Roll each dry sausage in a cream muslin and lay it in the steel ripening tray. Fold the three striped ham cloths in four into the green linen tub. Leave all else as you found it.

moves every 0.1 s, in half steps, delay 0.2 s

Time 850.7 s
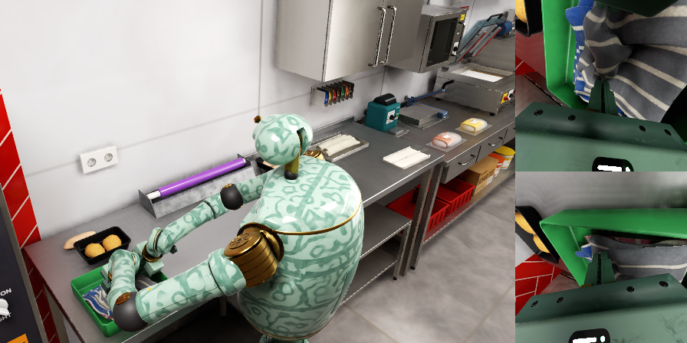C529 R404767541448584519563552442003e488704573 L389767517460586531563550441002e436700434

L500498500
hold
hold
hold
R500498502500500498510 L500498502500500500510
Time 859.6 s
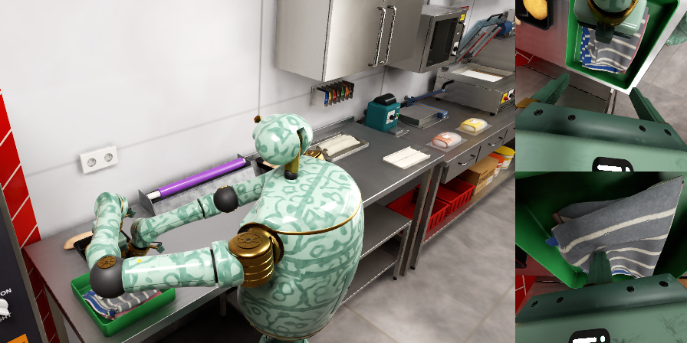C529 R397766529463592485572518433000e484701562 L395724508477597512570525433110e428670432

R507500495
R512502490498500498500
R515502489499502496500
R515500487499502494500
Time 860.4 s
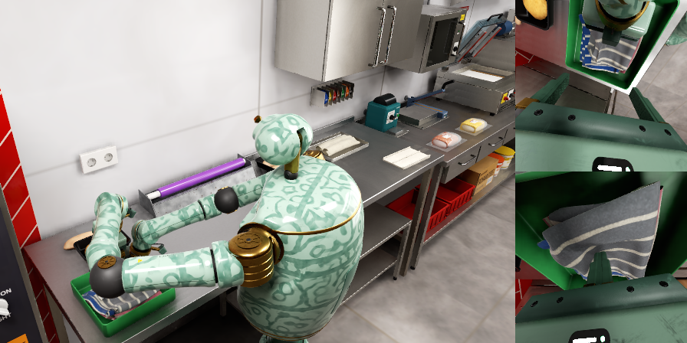C529 R401767525467593485572515432000e484702563 L395724508477597512570525433110e428670432

R521502488499500494500e500500508
R520502490497500493500e500500510
R518500493e502502509
R518498493499500496500
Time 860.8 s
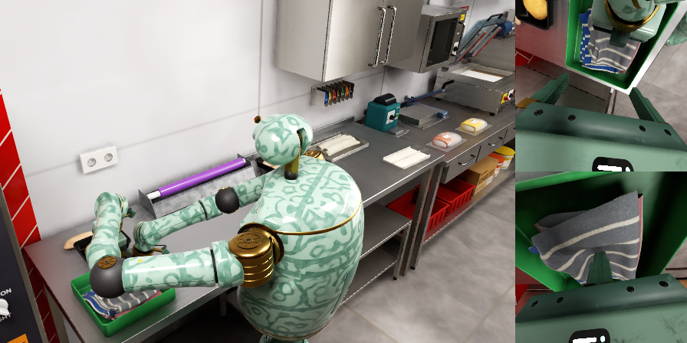C529 R405767523471594484572511432000e485702564 L395724508477597512570525433110e428671432

hold
hold
hold
R500502498500500498500
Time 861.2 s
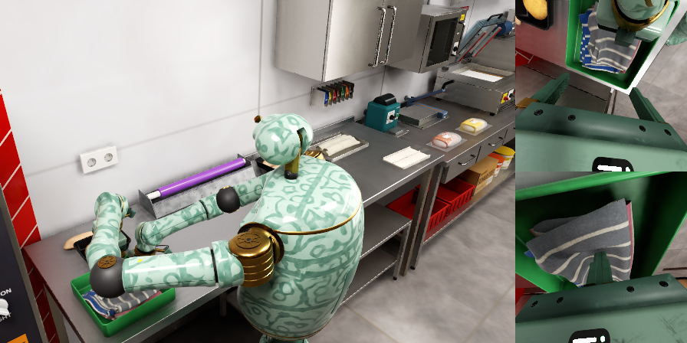C529 R408767522473595483573509432000e485703565 L395724508477597512570525433110e428670432

R499506496499500496500
R497506493499500494500
R498506491501500494500
R500506492501500494500
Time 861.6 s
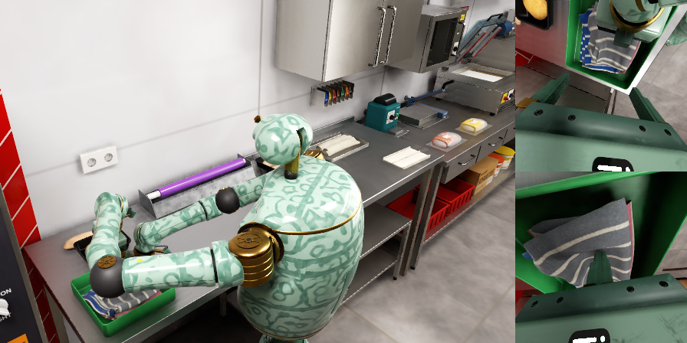C529 R408768522475595483573507432000e485702564 L395724508477597512570525433110e428670432

R502506492501500494500
R504504493
R504502491500500498500
R506502489498500498500
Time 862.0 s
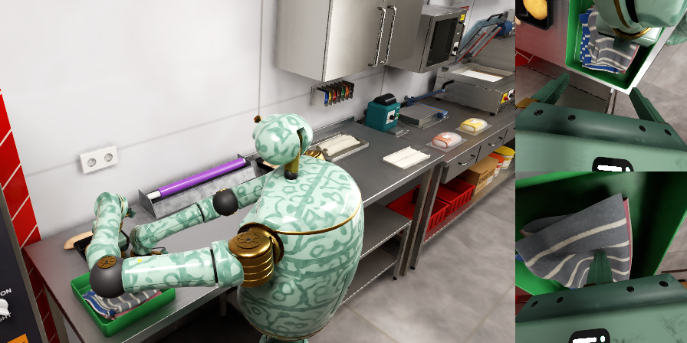C529 R408770520479596484573504432000e484701558 L395724508477597512570525433110e428670432

R509500488
R510500490
R510500490
R510500490498500500500
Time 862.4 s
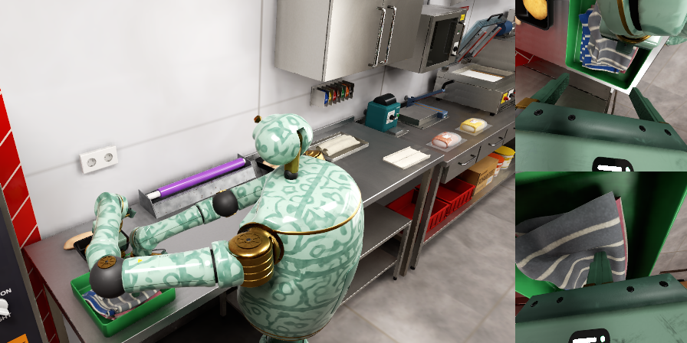C529 R409770518481597483573503432000e483701556 L395724508477597512570525433110e428670432

R510500492
R510500492
R510500492
R510498492
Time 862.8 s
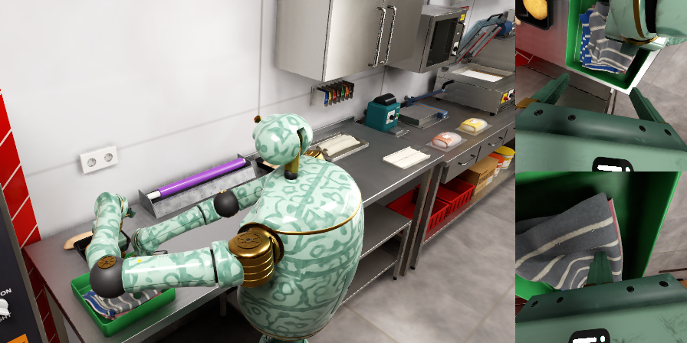C529 R411770516481596482573502432000e484702558 L395724508477597512570525433110e428670432

R509498494
R508498493
R508500493
hold
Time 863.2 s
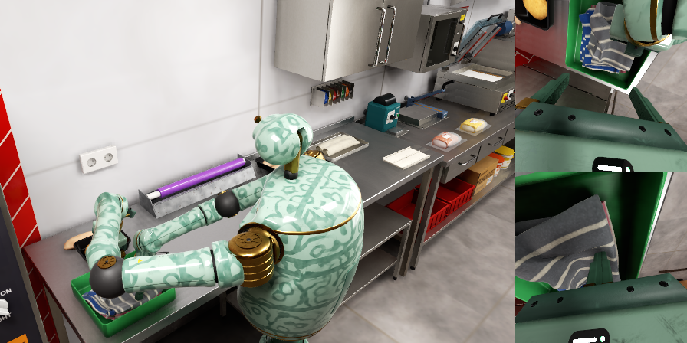C529 R412770514481597482573502432000e485703559 L395724508477597512570525433110e428670432

hold
hold
R503498496
R505498495500500498500
R508500493
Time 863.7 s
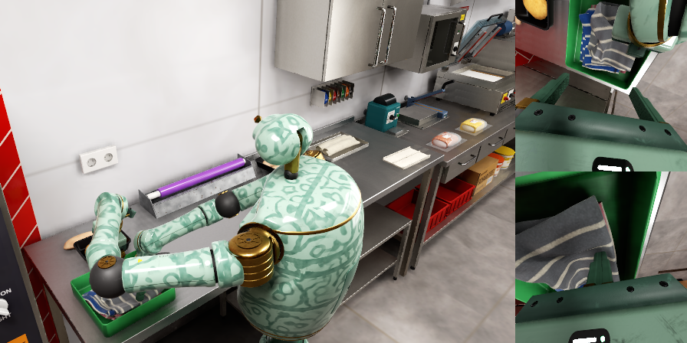C529 R413770514481597482573502432000e485704559 L395724508477597512570525433110e428670432

R508500493
R508498491
R509498494
R509500494498500500500
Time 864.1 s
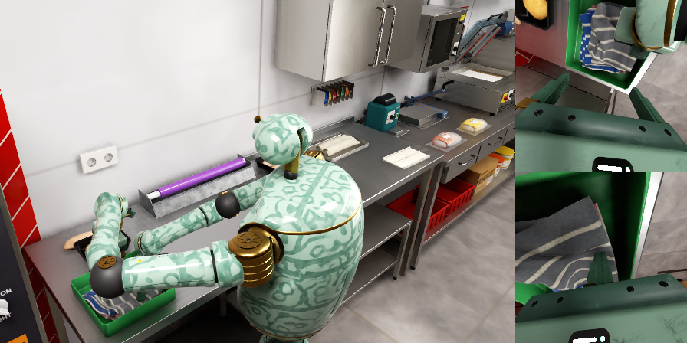C529 R414770512482597482573502432000e485704559 L395724508477597512570525433110e428670432

R508500493
R508500493
R508498493
hold
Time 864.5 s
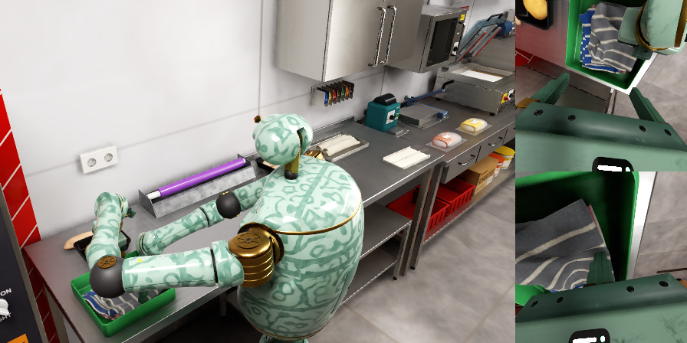C529 R416770511482597482573501432000e486705559 L395724508477597512570525433110e428670432

hold
hold
hold
R502484502
R501470504
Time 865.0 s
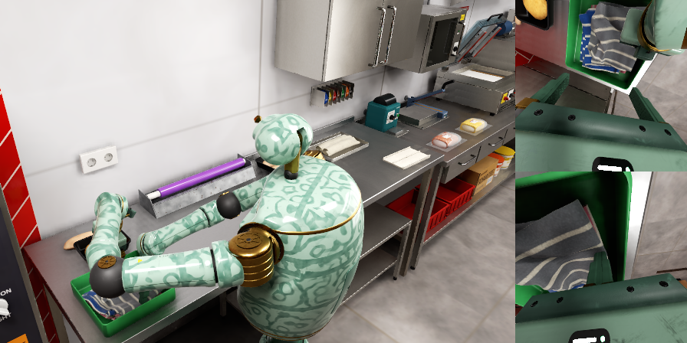C529 R417770510482597482573501432000e486705559 L395724508477597512570525433110e428670432

R499464506502500502500
R498466510504500503500
R494468519505502505500
R490470530505500505500
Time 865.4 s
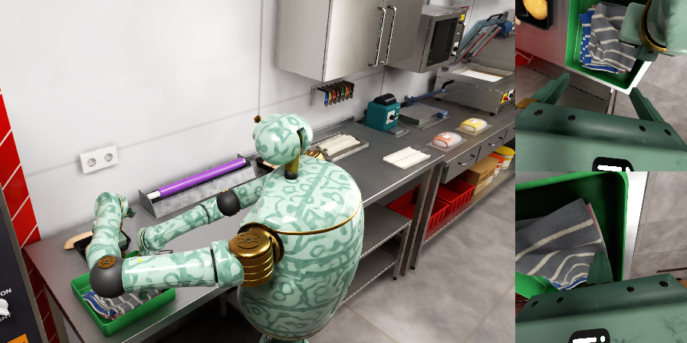C529 R416765511481597482573502432000e486704562 L395724508477597512570525433110e428670432

R486472538505500505500
R482476545505500507500
R478484546505500507500
R476492544505500507500
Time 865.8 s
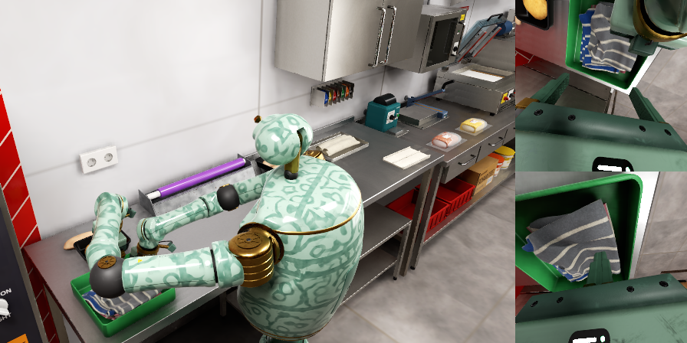C529 R414758518477596486572507431000e485701567 L395724508477597512570525433110e428670432

R474496544505500507500
R474500546507500508500
R472500547507500508500
R473500543505500505500
